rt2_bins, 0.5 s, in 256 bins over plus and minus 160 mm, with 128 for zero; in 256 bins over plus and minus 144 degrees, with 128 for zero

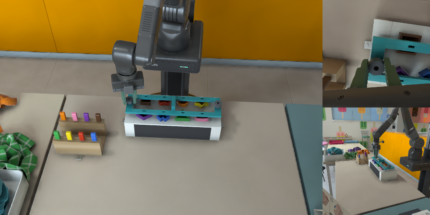R 468 -126 122, 0 0 -100, -27 96 0, 26. Base. Camera 1396 104 1125, -67 -8 -74, -11 99 0

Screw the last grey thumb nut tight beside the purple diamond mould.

0 128 128 128 128 128 74 207 128 128 128
